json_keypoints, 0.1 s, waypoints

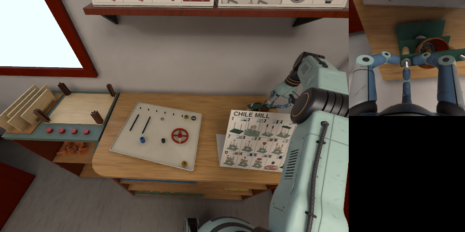R 602 -300 148, -3 4 -100, 52 85 2, 27, tips 0 -24 132, 18 11 132, -18 9 132. Base. Camera 46 214 701, 63 3 -77, 5 -100 0
{"arm": {"points": [605.8, -305.4, 268.1, 590.0, -320.7, 147.7, 614.7, -280.2, 148.7], "thumb": [0.0, -23.7, 132.1], "index": [18.1, 11.1, 132.4], "middle": [-17.9, 9.4, 131.9]}, "base": [0.0, 0.0, 0.000]}

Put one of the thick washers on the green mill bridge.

{"arm": {"points": [605.8, -305.4, 271.3, 588.5, -323.1, 150.9, 616.1, -277.7, 152.0], "thumb": [0.0, -24.3, 132.0], "index": [21.4, 12.1, 132.4], "middle": [-21.2, 11.6, 132.0]}, "base": [0.0, -0.5, 0.000]}
